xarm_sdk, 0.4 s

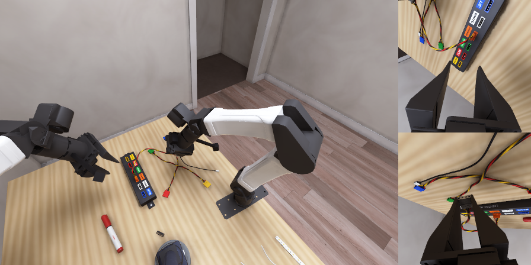R 309 -168 868, 35 40 -84, -92 32 -23, 20. L 294 74 968, 20 -41 -89, -27 85 -46, 42. Camera -90 -37 1444, 60 -31 -74, -47 -88 0
right.set_servo_cartesian([308.7, -168.0, 868.4, -164.8, 28.9, -101.5])
right.set_gripper_position(226)
left.set_servo_cartesian([294.3, 73.8, 967.6, -152.8, 3.2, -160.6])
left.set_gripper_position(470)

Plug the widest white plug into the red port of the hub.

right.set_servo_cartesian([293.2, -137.1, 890.0, -162.7, 36.1, -103.8])
right.set_gripper_position(109)
left.set_servo_cartesian([290.9, 29.1, 969.8, -151.4, -10.4, -153.7])
